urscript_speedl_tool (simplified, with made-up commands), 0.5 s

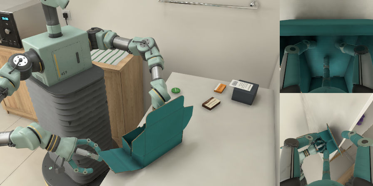R -185 725 638, 83 55 5, -46 66 60, 66, tips 0 -36 146, 44 26 147, -31 18 146. L 65 832 851, -1 100 -2, 93 0 -36, 53, tips 0 34 145, 31 -18 145, -29 -17 146. Base. Camera 848, -2 56 83, 100 3 0

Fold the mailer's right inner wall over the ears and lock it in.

right: speedl(in_tool([0.046, 0.073, 0.086, 0.09, -0.12, 0.08]), a=5)
right: rq_move(155)
right: set_thumb([0.000, 0.002, 0.000])
right: set_index([-0.012, -0.008, 0.000])
right: set_middle([0.003, 0.000, 0.000])
left: speedl(in_tool([0.000, 0.000, 0.001, 0.00, 0.00, 0.00]), a=5)
left: rq_move(188)
left: set_thumb([0.000, -0.002, 0.000])
left: set_index([-0.002, 0.000, 0.000])
left: set_middle([0.004, 0.004, 0.000])
set_base([0.000, 0.000, 0.000])
